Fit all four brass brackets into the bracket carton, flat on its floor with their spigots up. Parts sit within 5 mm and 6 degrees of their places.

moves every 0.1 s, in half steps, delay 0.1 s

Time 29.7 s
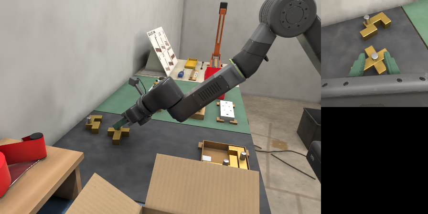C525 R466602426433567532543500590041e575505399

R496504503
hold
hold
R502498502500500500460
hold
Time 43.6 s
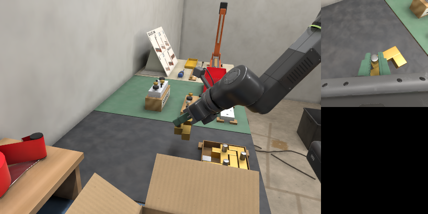C525 R519585404442569544558497581015e608474386

R587522468
R561534477498500502500
R531536490
R510530498
R502516502
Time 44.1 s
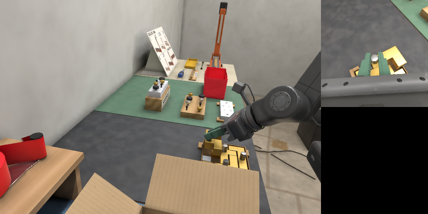C525 R539592395439566544558500581015e612472383

R502504500
hold
hold
R500502502
R500506502
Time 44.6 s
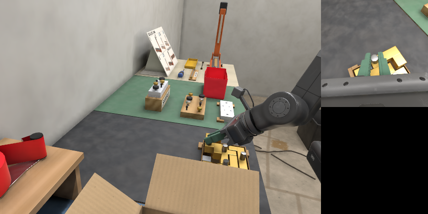C525 R539594395440567544559500581015e610473382

R502512502
R502518502
R502520502
R502518502
R502518502
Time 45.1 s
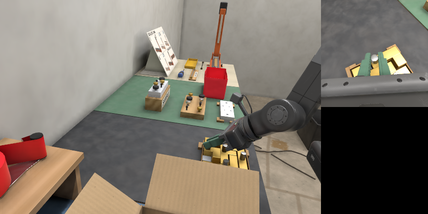C525 R539599396440567544559500581015e606475383

R502518502
R502512500
R502508500
hold
hold
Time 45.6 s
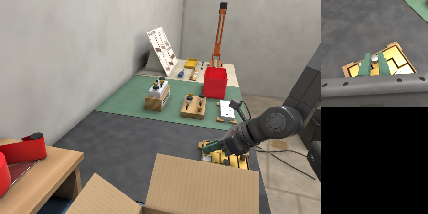C525 R539603396440567544559500581015e602478382

R502502502500502500525
hold
hold
hold
hold
hold
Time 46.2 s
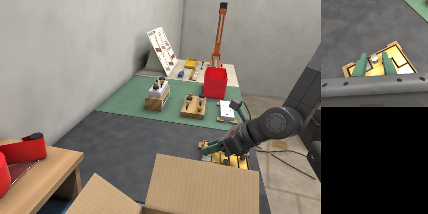C525 R539603396440567544559500581040e601479382

R504488499
R505474497
R511456494
R518436490
R529428482500500500540
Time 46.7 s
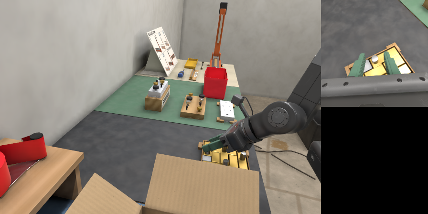C525 R540598395440567544559500580040e607475382

R539432473500500500540
R544436468500500500540
R546438468500500500540
R541448473500500500540
R529464482500500500530
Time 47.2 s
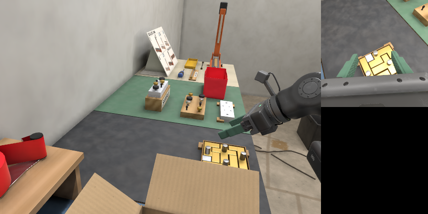C525 R550579387440567544559500581080e630464379

R514480491
R505494497
hold
hold
hold
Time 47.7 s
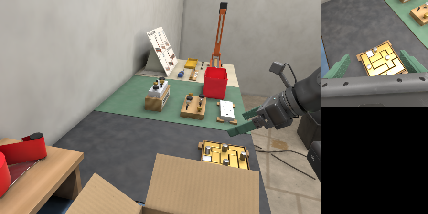C525 R554574384440567544559500581110e637462380

hold
hold
hold
hold
hold
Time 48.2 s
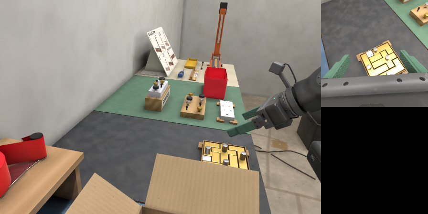C525 R554574385440567544559500581110e637462380

R500500502
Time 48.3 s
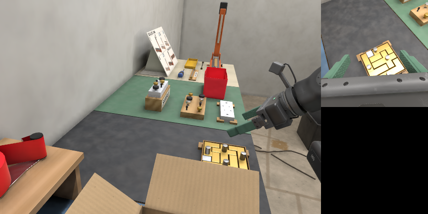C525 R554574385440567544559500581110e637462380

hold
hold
hold
hold
hold
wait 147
done
